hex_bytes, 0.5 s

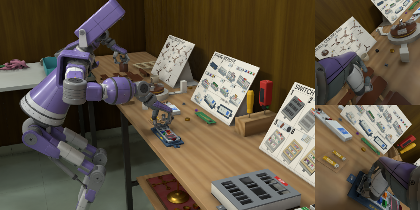R 10 678 1603, 4 99 -10, 94 0 35, 8, tips 19 29 107, 19 60 107, 7 45 62, -10 43 56. L -247 568 2389, 0 100 0, -100 0 1, 7, tips 17 -31 106, 18 -63 108, 6 -43 74, -10 -41 66. Base. Camera 696, -1 34 94, 100 3 0

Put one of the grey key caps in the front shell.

7F180772480480281CE017F37E58007F38568028007F98488007F8840800800800800800800ED1800800800800800800800800800800800800800800800
